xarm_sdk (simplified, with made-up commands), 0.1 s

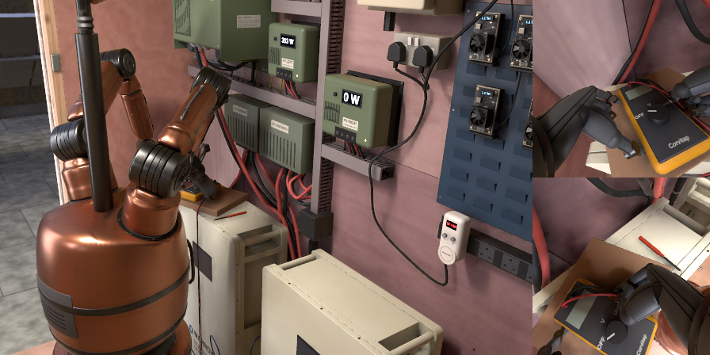R 470 107 43, 53 52 -67, 9 -82 -56, 0, tips 18 37 68, 14 43 105, 5 37 62, -9 34 55. L 469 187 46, 7 -54 -84, -99 -13 1, 54, tips 8 8 102, 13 -82 106, 5 -37 63, -9 -34 56. Camera -716 -1110 754, 72 59 -36, 64 -77 2
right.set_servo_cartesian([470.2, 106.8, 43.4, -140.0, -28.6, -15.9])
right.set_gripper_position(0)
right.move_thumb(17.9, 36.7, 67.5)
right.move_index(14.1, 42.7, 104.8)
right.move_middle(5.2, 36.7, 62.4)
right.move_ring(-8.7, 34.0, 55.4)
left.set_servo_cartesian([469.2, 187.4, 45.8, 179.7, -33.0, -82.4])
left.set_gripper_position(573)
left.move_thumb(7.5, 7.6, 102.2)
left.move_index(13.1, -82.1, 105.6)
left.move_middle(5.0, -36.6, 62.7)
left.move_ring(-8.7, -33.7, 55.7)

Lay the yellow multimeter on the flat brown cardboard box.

right.set_servo_cartesian([468.9, 113.6, 42.7, -139.5, -28.3, -15.6])
right.move_thumb(17.9, 36.8, 67.4)
right.move_index(16.1, 30.5, 99.7)
right.move_middle(5.2, 36.1, 62.5)
right.move_ring(-8.7, 34.1, 55.5)
left.set_servo_cartesian([469.0, 179.3, 45.1, 179.7, -33.5, -83.2])
left.set_gripper_position(415)
left.move_thumb(15.8, 6.0, 103.1)
left.move_index(17.1, -75.5, 107.0)
left.move_middle(4.9, -36.4, 62.6)
left.move_ring(-8.7, -33.3, 55.9)
